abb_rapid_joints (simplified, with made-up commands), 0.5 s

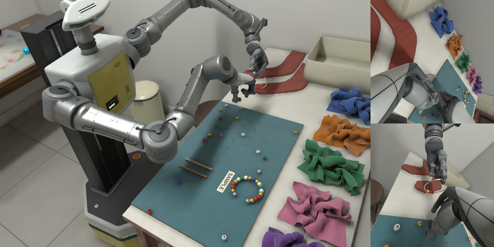R joints 80 17 -64 100 54 -69 40, 589 217 64, 7 3 -100, 53 84 7, 10, tips 17 32 122, 18 70 124, 7 47 80, -11 43 71. L joints 84 95 -85 110 143 -41 80, 603 308 139, 1 -98 -17, -58 -14 80, 1, tips 17 -39 134, 17 -63 135, 7 -49 68, -11 -47 60. Torso joints 513. Camera 888 -717 786, -41 64 -65, 89 45 -11
T_ROB_R: MoveAbsJ [80.2,16.8,-63.9,100.1,54.2,-69.5,40.3], v10, fine, tool0;
T_ROB_R: g_MoveTo 10.4;
T_ROB_R: Set_thumb [16.6,31.9,122.4];
T_ROB_R: Set_index [18.0,69.7,124.0];
T_ROB_R: Set_middle [7.1,47.2,80.1];
T_ROB_R: Set_ring [-10.6,43.0,71.5];
T_ROB_L: MoveAbsJ [84.0,94.8,-84.6,109.5,142.7,-41.1,79.6], v10, fine, tool0;
T_ROB_L: g_MoveTo 1.3;
T_ROB_L: Set_thumb [16.6,-38.6,134.1];
T_ROB_L: Set_index [17.5,-63.0,135.2];
T_ROB_L: Set_middle [7.1,-49.1,67.5];
T_ROB_L: Set_ring [-11.1,-46.9,60.4];
Set_torso [513.1];

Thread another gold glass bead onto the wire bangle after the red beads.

T_ROB_R: MoveAbsJ [80.1,16.4,-63.6,99.1,57.8,-70.5,39.7], v30, fine, tool0;
T_ROB_R: g_MoveTo 10.7;
T_ROB_R: Set_index [18.0,69.4,123.9];
T_ROB_R: Set_middle [7.0,47.3,80.3];
T_ROB_L: g_MoveTo 0.0;
T_ROB_L: Set_thumb [24.6,-54.6,128.1];
T_ROB_L: Set_index [20.0,-46.2,128.4];
T_ROB_L: Set_middle [7.0,-49.2,67.5];
T_ROB_L: Set_ring [-11.1,-47.0,60.4];
